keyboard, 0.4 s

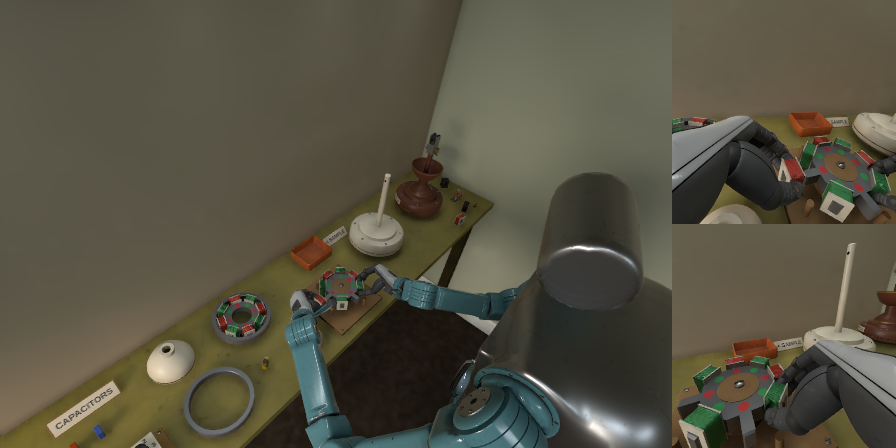R 149 911 765, -68 73 8, -4 -15 99, 25, tips 13 24 124, 19 64 125, 4 64 125. L 20 888 678, 54 64 54, 73 -4 -68, 25, tips 15 -26 124, 21 -65 126, 4 -66 125. Base. Camera 1733, 5 65 75, 100 -8 0

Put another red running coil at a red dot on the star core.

R> x15 L> a1 f5 w5 q1 x15
